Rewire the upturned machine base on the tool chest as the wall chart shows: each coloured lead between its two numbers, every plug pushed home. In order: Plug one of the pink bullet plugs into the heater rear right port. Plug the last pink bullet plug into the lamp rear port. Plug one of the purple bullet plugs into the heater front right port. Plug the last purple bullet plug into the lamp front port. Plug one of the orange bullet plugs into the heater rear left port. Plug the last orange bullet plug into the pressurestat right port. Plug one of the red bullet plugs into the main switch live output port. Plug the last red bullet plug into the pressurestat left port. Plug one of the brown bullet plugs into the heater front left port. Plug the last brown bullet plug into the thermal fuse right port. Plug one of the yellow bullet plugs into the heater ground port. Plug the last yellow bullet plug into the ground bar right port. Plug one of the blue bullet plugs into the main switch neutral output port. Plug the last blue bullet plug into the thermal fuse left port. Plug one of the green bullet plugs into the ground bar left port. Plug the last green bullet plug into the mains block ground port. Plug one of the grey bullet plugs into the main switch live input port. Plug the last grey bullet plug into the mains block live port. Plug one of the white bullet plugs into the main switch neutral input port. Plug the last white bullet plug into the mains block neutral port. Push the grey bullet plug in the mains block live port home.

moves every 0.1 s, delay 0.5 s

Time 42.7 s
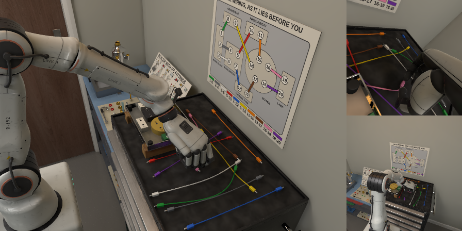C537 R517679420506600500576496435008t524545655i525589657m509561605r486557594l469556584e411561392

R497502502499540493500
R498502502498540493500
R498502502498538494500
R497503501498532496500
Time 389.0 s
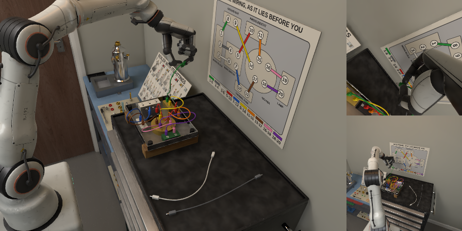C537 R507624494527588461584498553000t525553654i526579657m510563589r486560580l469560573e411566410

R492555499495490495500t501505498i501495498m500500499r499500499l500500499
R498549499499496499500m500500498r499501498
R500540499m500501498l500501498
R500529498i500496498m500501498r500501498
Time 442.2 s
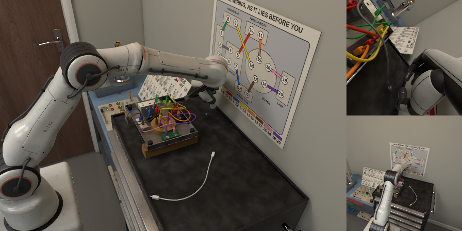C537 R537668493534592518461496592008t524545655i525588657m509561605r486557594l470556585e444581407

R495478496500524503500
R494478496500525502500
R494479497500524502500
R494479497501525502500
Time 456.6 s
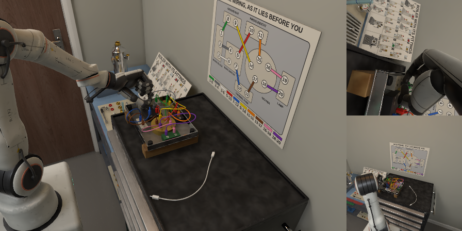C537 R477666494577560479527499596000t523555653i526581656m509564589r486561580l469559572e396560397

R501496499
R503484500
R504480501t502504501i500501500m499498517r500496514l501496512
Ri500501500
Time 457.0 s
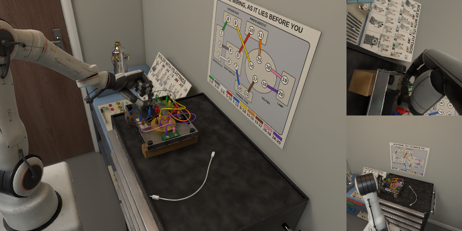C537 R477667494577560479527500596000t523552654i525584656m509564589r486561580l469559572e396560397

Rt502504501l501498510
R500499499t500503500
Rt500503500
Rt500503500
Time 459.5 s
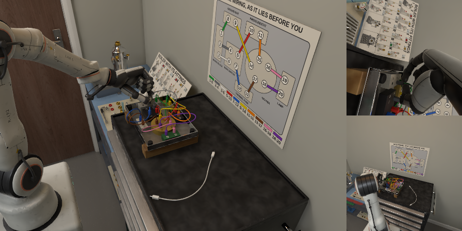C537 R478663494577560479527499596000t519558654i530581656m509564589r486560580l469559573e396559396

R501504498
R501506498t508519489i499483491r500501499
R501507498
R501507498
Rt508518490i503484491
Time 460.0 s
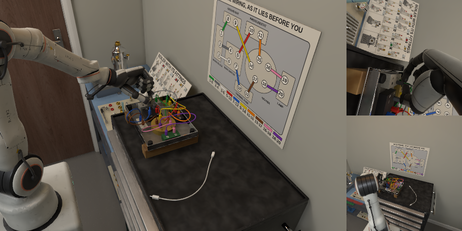C537 R478663494577560479527500596000t519558654i530581656m509564589r486560580l469559572e396560395

hold
R501505498i503484492
R501504498
R501503498
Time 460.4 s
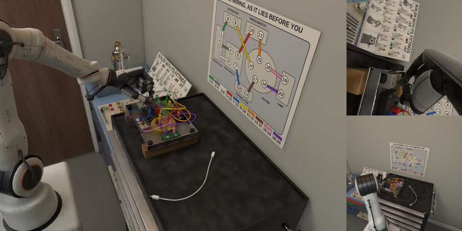C537 R478664494577560479527499596000t518559654i526581656m509564589r486561579l469559572e396560396

hold
hold
R500503498
hold
R499504498
R499505498
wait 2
R499504497
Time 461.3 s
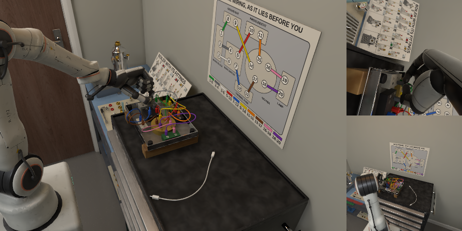C537 R478664494577560479527500596000t518559654i526580656m509564589r486561579l469559572e396560396

R499503497
R500502498
hold
hold
R499503497
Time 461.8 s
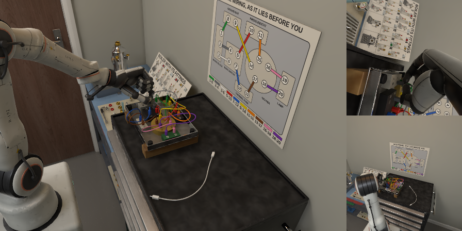C537 R478664494577560479527499596000t518559654i526581656m509564589r486561579l469559572e396560396

R499504497
R499503497
R499502498t508518490
Rt507511493i502489494m500499504r500499502l501499502
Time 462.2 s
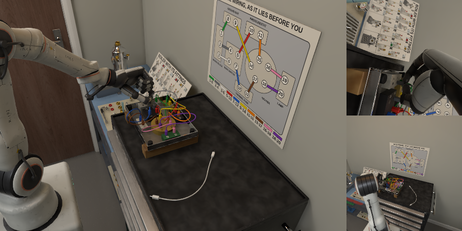C537 R478663494577560479527500596000t518559654i526580656m509564589r486561579l469559572e396560396

Rt506499498i500497498m500497510r500497509l500499505
Rt505491500i500504500m500500510r500498508l501497510
Rt505490501i499505501m500499507r500498511l501498506
Rt505491502i499506502l500499503
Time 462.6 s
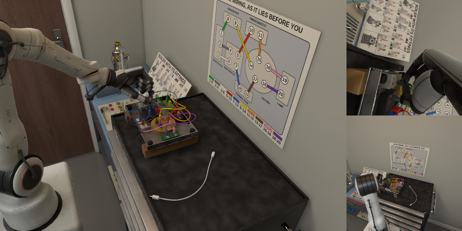C537 R478663494577560479527500596000t518559654i526581656m509564589r486561579l469559572e396559396

R500501498i499502501m499500503r500499504l500500502
Rt500499500m499500503r500500502l501499503
R500498498t499499500i500501500m500500503l501499503
R499494499t499499499i500502499m500500503
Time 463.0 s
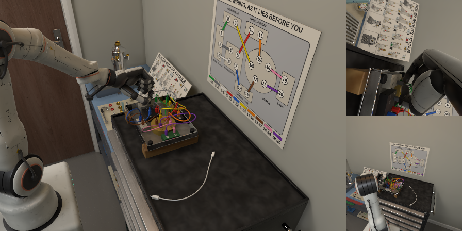C537 R477664494577560479527500596000t522553654i526582655m509563599r486558587l469557580e396559396

R497490500m500500503
R492484502501500502500i500501500
R487480503502500504500
R483475504502500507500
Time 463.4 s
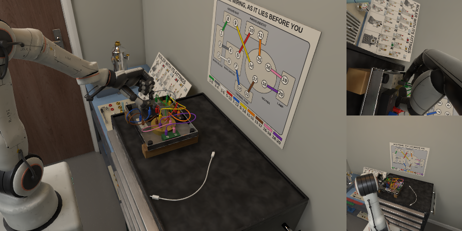C537 R477664494577560478527500596006t525547655i525586657m509562602r486557594l470556583e396560396

R480473504502500509500
R481469505503501511500
R485466502503501512500
R501466492502500508500
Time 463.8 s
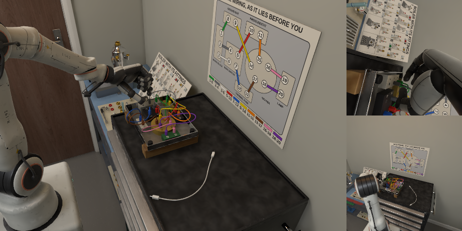C537 R475659495576562479527500596008t524546654i525588657m509562605r486557594l470555584e395559393

R518466480
R530465470
R536463464
R539468461
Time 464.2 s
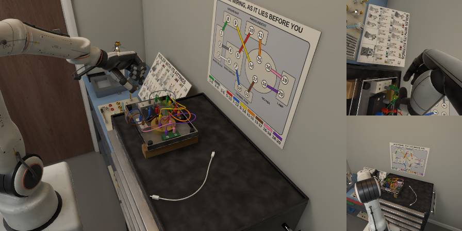C537 R466647497567572481527500596008t524546654i525588657m509562605r486557594l470555584e392558385

R542476458500501500500
R545484456500503501500
R545490455501507503500
R547495454504516508500
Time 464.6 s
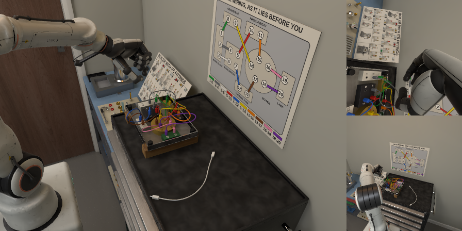C537 R472635490563575483526500596008t524546654i525588657m509562605r486557594l470555584e389558375

R547500454507526513500
R543508458509532516500
R540516461512535516500
R535525465514535514500
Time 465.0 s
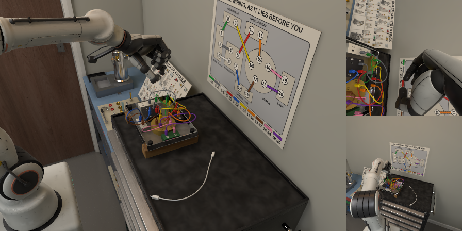C537 R493623470561577482529500596008t524546654i525588657m509562605r486557594l470555584e382559369

R529531469516535511500
R525536472518536509500
R522538475519535506500
R520540476519534503500
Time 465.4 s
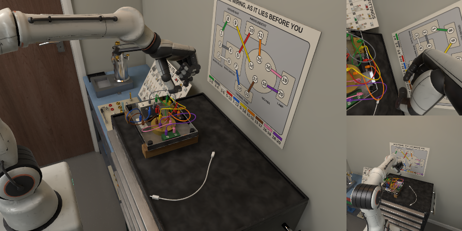C537 R509625453538589474558498581008t524546654i525588657m509562605r486557594l470555584e387558377

R518542477519534501500
R514539482516528498500
R509537487513523497500
R506534491511520496500
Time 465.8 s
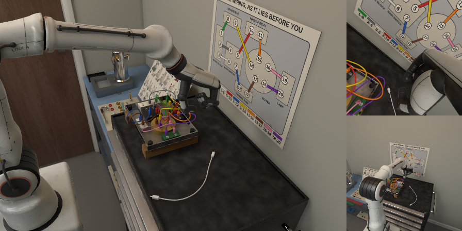C537 R523640438505599491594498533008t524546654i525588657m509562605r486557594l470555584e397558383

R504532494508517496500
R502530496507514496500
R500529498506511497500
R498530500504508498500
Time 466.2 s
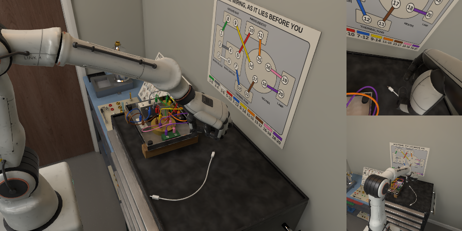C537 R531657431504599517599498487008t524546654i525588657m509562605r486557594l470555584e403559385

R498527502502504498500
R498515501501502499500
R498504500
hold
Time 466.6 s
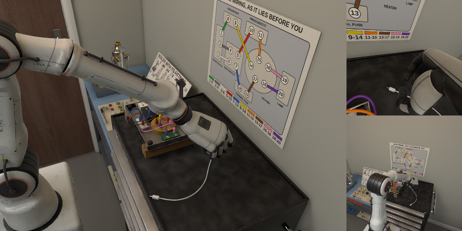C537 R533670429514595528593497464008t524546654i525588657m509562605r486557594l470555584e408560386

hold
hold
R501500501i500499500
R506505507500499500500t500501500i500498499
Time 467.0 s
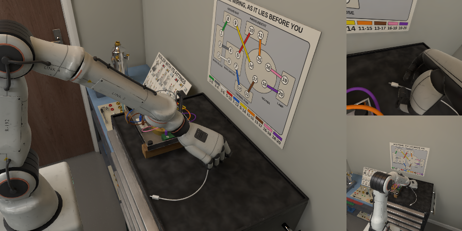C537 R533680429517594530591497458008t524546654i525588657m509562605r486557594l470555584e412561388

R510510512t500504499i500496498m500500497r500500497l500500498
R508512510t500501500i500499499m500501500r500500499l500500501
R504510505t500502499i500498499m500500499r500500499l501500499
R501507501t500503499i500496499m500500496r500501496l501501497
R499505500t501504498i501495498r500500496
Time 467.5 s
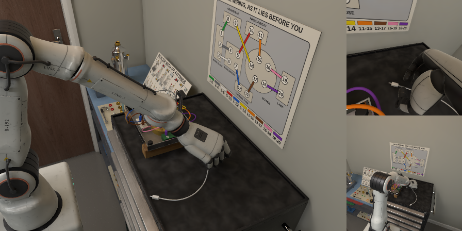C537 R534680429517594530591497458008t524546654i525588657m509562605r486557594l470555584e413561389

R499503499t500499501i500500501m500500503r500500502l500500502
Rm500500503r500500503l500500503
Rt499496503m500500503r500500503
Rt499499503i500499501m500501502r500500501l500500501
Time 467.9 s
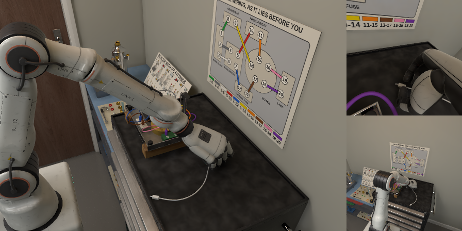C537 R537685434516594530591497459005t524548654i525586656m509562604r486557593l470555584e419563392

Rt499503502i500496501
hold
Rt499504501i500495500
Ri500495500
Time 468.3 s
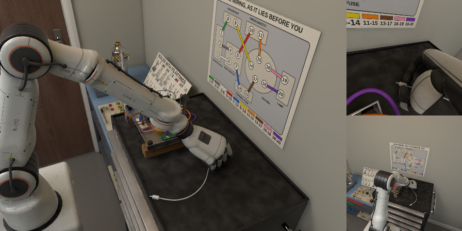C537 R537686434517594530591497459001t525550652i526584656m509561604r486557592l470556583e420564392

Rt499500500i500498499
Rt500502499i501497498m500500497r500500497l501500497
Rt500504498i501495497m500499495r500500496l501501496
Rr500500496
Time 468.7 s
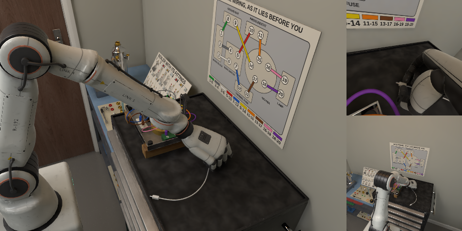C537 R537686434517594530591497459000t525552654i526582657m509562605r486557593l470556584e420564392

R500498499t500505499i501495498m500500495r500500496l501501496
R500494499m500500495r500500496
R500489500i501496498r499500496l501501497
R499487500t500502499i500498499m500500496r499501496l500501497
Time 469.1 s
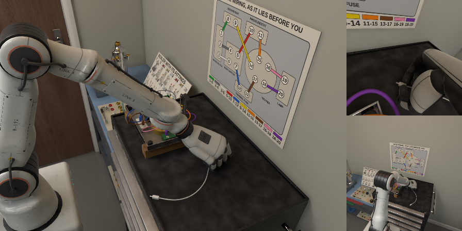C537 R537686434517594530591497459000t525552654i526580657m509562605r486557593l470556584e420564392

R499485499t500501499m500501496l500501497
R499484499m500501498r500502498
R499489500500499500500t500502499l500499500
R499497500m500500501r500501501
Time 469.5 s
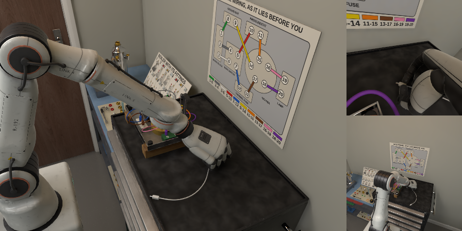C537 R537685433517594530591497459000t525553654i526579657m509562598r486557587l470557578e419563392

hold
hold
hold
hold
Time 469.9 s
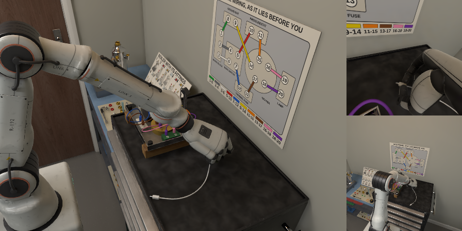C537 R537679433517594530591497459000t525552654i526580657m509562593r486558583l470558575e416562390

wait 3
R493484495499498500500
R489470490497496501500i500498499m500500502r500500501l501500501
R488463488495493502500
R489465489493491503500t500503499i500497499m500500501r499500500
R490464491492489503500t501504499m500501498r499501498l500501499
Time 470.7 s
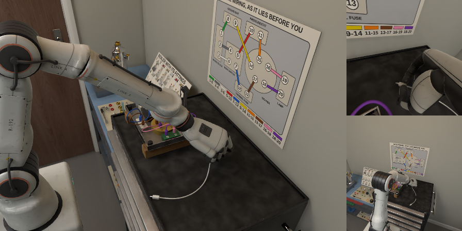C537 R537678434517594530591497459000t525552654i526580657m509562594r486559584l469557576e415562390

R492460494490486504500m500501497r500501497l500501498
R494456497488484504500t501504498i501496498m500501497r500501497l500501498
R500453504485481503500t500504498i501495498m500501497r500501497l500501498
R508450515483477502500m500501497r500501497l500501498
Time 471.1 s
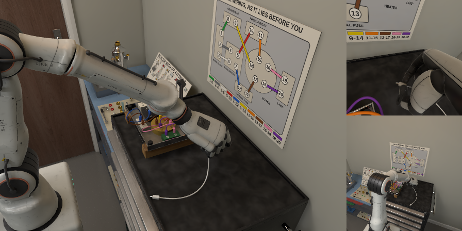C537 R534670431515595528593496463000t525552654i526580657m509562595r486559585l470557576e407560386

R514453528481475501500
R516460539479473499500
R513471548479472496500
R509481554480472493500
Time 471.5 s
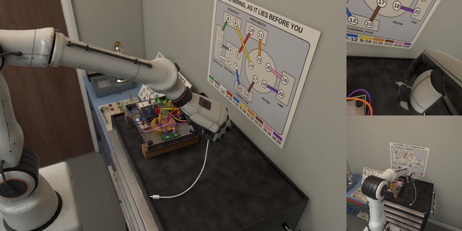C537 R529651427506599514599496484000t525553654i526580657m509563593r486560582l469558575e400558383

R503488557481472491500
R498491558482472489500
R493492557484472487500
R488493557486473485500
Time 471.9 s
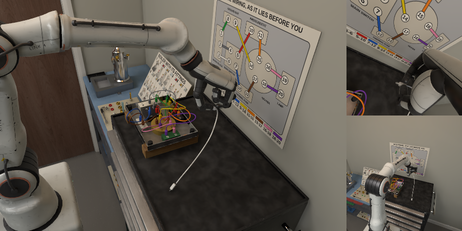C537 R534632437505599487598498522000t525553654i526579657m510564590r486560580l469559573e407560388

R486493555489475485500
R486494553491476486500
R488495550493479487500
R490496544496483489500
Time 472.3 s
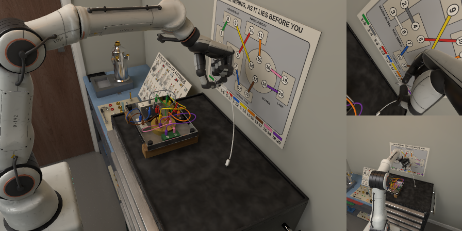C537 R538625460528589464580500560000t525553654i526579657m510564590r486560580l469559573e413563397

R492496538498486491500
R494495532499489493500
R495496525499492495500
R496497519500494496500
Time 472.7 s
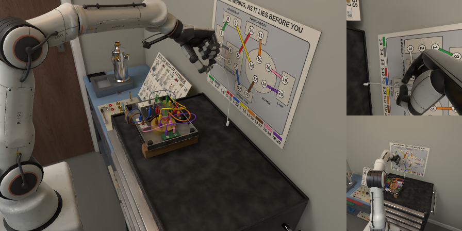C537 R534621485559572464551501586000t525553654i526579657m510564590r486560580l469559573e412563402

R493500508501496497500
R487505494501497499500t501504499i501497498
R478508482501497500500t501503499
R470511476500496500500i500497499m500499502r500500502l501499502
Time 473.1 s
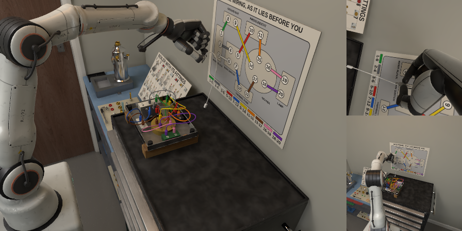C537 R531619503575561474533501595000t525553654i526579657m510564590r486560580l469559573e412565406

R465515473500495500500i500498499m500499504r500499503l501499503
R462518470500495501500i500497499
R460519470500495501500
R458520472500495501500i501496498m499500500l501500500
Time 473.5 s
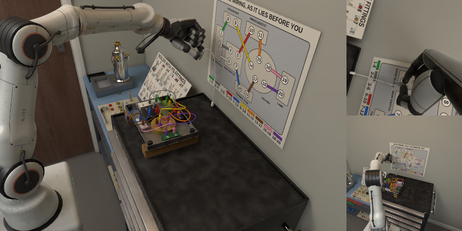C537 R528620508579557478527500596000t525553654i526579657m510564590r486560580l469559573e410564406

R458520476499495501500t501504499m500500498r499501498l501500499
R457522479499496502500t501504498m500500497l500501498
R456525482499498502500i501495498m500501497r500501497l500501498
R457528486r500501498
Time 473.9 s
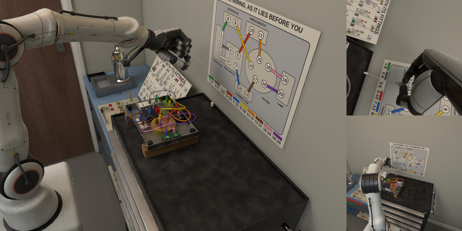C537 R516625499581557484520499598000t525553654i526580657m510563592r486560582l469558575e400559392

R463532490l500500499
R472537494
R483537498
R491535499
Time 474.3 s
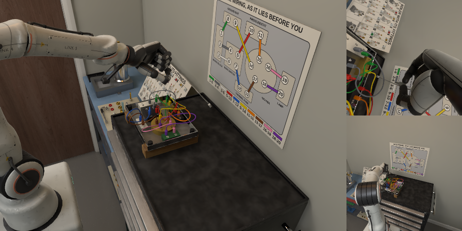C537 R495634487582557492510499599000t526553654i526580657m509563592r485560582l469558574e389558378

R497524499
R499510499
hold
Rt500503499i500497499l501500500
